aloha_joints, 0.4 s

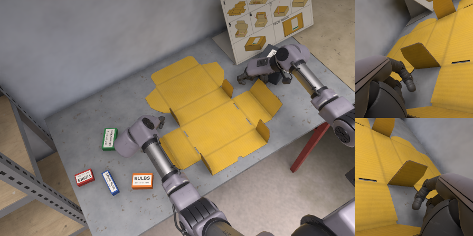R joints 28 5 68 40 -68 -55, 618 -209 21, 10 10 -99, 66 74 14, 25, tips 16 19 108, 23 74 109, 5 44 74, -11 40 66, -27 38 60. L joints 29 6 67 41 -68 -56, 619 215 22, 9 -10 -99, -66 74 -14, 25, tips 15 -19 108, 23 -74 110, 5 -44 74, -11 -40 66, -27 -38 60. Torso joints 519. Base. Camera 90 330 1028, 47 -18 -86, -49 -87 -8
[0.501, 0.099, 1.170, 0.715, -1.185, -0.972, 0.26, 0.015, -0.019, 0.108, 0.023, -0.074, 0.110, 0.005, -0.044, 0.074, -0.011, -0.040, 0.066, -0.027, -0.038, 0.060, 0.492, 0.087, 1.183, 0.703, -1.180, -0.966, 0.26, 0.016, 0.019, 0.108, 0.023, 0.074, 0.109, 0.005, 0.044, 0.074, -0.011, 0.040, 0.066, -0.027, 0.038, 0.060, 0.519, 0.000, 0.000, 0.000]

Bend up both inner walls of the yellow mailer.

[0.498, 0.097, 1.174, 0.713, -1.185, -0.970, 0.26, 0.015, -0.019, 0.108, 0.023, -0.075, 0.110, 0.005, -0.044, 0.075, -0.011, -0.040, 0.067, -0.027, -0.038, 0.060, 0.490, 0.089, 1.189, 0.704, -1.183, -0.963, 0.26, 0.016, 0.019, 0.108, 0.023, 0.074, 0.109, 0.005, 0.044, 0.074, -0.011, 0.040, 0.066, -0.027, 0.038, 0.060, 0.519, 0.000, 0.000, 0.000]
